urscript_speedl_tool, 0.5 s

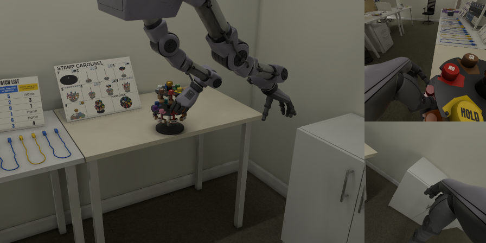R 392 617 1456, 0 100 0, 87 0 49, 96, tips 15 -12 123, 26 105 124, 5 106 125, -16 106 122, -40 102 103. L -25 672 1645, -38 84 40, 53 -16 83, 18, tips 15 -23 124, 23 -70 126, 5 -43 74, -11 -40 66, -27 -38 60. Base. Camera 1608, 0 41 91, 100 -1 0

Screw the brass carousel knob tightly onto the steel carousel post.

speedl(in_tool([0.000, 0.000, 0.000, 0.00, 0.00, 0.00]), a=5) # right
rq_move(0) # right
set_thumb([0.000, 0.000, 0.000]) # right
set_index([0.000, 0.000, 0.000]) # right
set_middle([0.000, 0.000, 0.000]) # right
set_ring([0.000, 0.000, 0.000]) # right
set_little([0.000, 0.000, 0.000]) # right
speedl(in_tool([-0.002, -0.001, 0.011, 0.00, 0.00, 0.00]), a=5) # left
rq_move(210) # left
set_thumb([0.000, -0.002, 0.002]) # left
set_index([0.000, 0.006, 0.001]) # left
set_middle([0.000, 0.000, 0.000]) # left
set_ring([0.000, 0.000, 0.000]) # left
set_little([0.000, 0.000, 0.000]) # left
set_base([0.000, 0.000, 0.000])
